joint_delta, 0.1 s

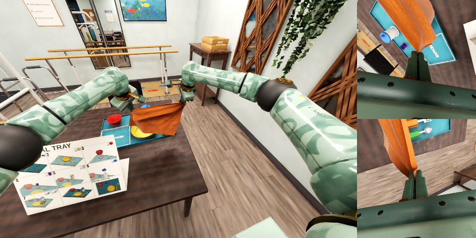R joints 95 32 -89 70 97 -83 -25, 672 -226 326, 44 1 -90, 90 -1 44, 2. L joints 90 5 -76 53 87 -92 116, 680 48 330, 45 -4 -89, -59 74 -33, 2. Torso joints 376. Base. Head -18 40. Camera 134 -27 677, 73 -24 -64, -31 -95 0

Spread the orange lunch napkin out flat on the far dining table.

R484531486561504479515498 L475543491591524453560498 B500500500
